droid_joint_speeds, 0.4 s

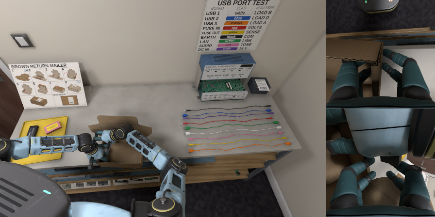R joints 40 19 -59 80 74 -49 -44, 499 78 951, 14 75 -64, 12 63 77, 24, tips 19 -19 130, 19 21 131, -19 21 131, -19 -18 131. L joints 79 26 -117 92 80 -53 -24, 423 73 868, -1 -11 -99, 8 99 -11, 5, tips 18 10 129, 19 -11 127, -19 -12 128, -19 9 129. Torso joints 822. Base. Camera 36 -216 1849, 59 -7 -80, -8 -100 3

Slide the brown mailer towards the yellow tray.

[0.12, 0.35, 0.01, 0.56, -0.21, -0.34, 0.54, 0.57, 0.000, -0.003, 0.000, 0.000, 0.000, 0.000, 0.000, 0.000, 0.000, 0.000, -0.004, 0.000, 0.01, 0.01, -0.01, 0.04, -0.03, 0.00, 0.04, 1.00, 0.000, 0.000, 0.000, 0.000, 0.000, 0.003, 0.000, 0.000, 0.000, 0.000, 0.000, 0.000, 0.001, 0.000, 0.000, 0.000]
